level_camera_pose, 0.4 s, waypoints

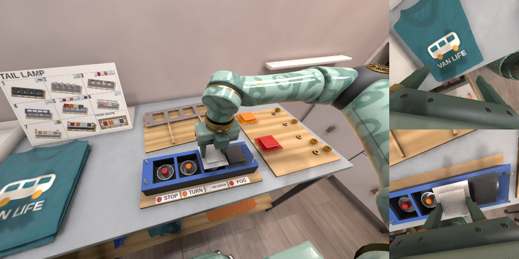R 59 349 240, 0 100 0, 98 0 21, 55. L -505 250 100, 0 100 0, 89 0 -46, 110. Base. Head -14 46. Camera 1244, 0 72 70, 100 0 0
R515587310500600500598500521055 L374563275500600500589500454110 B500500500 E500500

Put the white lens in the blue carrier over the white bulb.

R515594310500600500598500521047
